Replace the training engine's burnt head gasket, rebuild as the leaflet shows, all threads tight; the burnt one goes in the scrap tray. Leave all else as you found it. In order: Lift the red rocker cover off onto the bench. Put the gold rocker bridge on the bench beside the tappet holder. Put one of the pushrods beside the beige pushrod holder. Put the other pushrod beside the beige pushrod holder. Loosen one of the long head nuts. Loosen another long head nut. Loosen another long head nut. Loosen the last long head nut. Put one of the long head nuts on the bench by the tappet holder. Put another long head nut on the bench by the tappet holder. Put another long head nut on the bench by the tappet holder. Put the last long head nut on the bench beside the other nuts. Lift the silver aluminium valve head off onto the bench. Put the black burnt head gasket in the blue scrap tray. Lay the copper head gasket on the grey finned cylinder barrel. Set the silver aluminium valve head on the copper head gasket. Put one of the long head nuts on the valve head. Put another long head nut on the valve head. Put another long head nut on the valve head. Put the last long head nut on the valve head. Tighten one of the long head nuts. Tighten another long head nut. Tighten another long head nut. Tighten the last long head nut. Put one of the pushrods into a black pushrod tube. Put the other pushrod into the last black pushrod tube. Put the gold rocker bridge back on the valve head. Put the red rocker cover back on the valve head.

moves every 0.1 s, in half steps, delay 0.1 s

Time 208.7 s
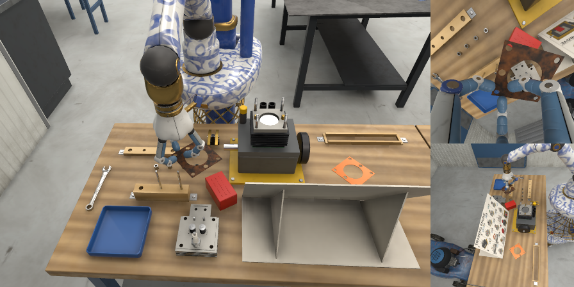C544 R464631377500600501536501407024t500478632i516509633m482510632e474538451

R416550457498538499500
R416554457497538501500
R419560456496538502500
R419564459494538501500
R423568461493536500500
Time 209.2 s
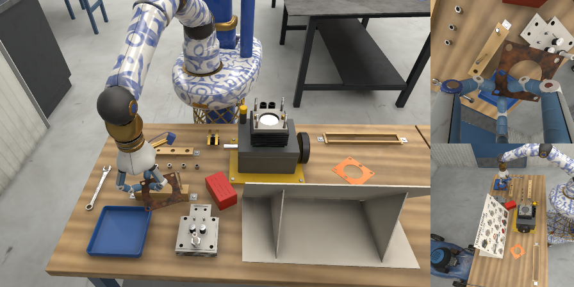C544 R443645365500600500502500400024t500478632i516509633m482510632e464555439

R424568462493534500500
R432562465494530501500
R443552470494526501500
R461536479494518501500
R475522486494512501500
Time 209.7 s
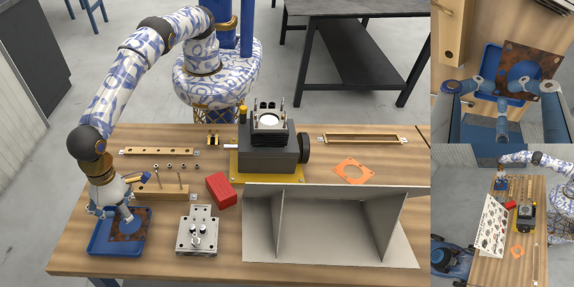C544 R424661356499600497473497404024t500478632i516509633m482510632e454578431

hold
R498502496m503501499
hold
hold
R497504505500502500500
